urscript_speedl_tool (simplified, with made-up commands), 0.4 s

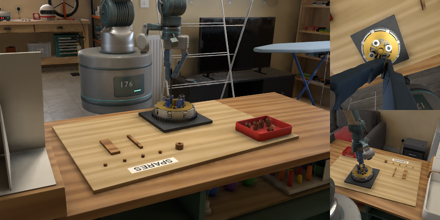R 23 262 1157, 0 100 -1, -98 0 18, 4. Base. Camera 431, 0 32 95, 100 -1 0

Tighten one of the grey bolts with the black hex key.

speedl(in_tool([-0.002, -0.001, 0.020, 0.02, 0.00, -0.02]), a=5)
rq_move(255)
set_base([0.000, 0.000, 0.000])
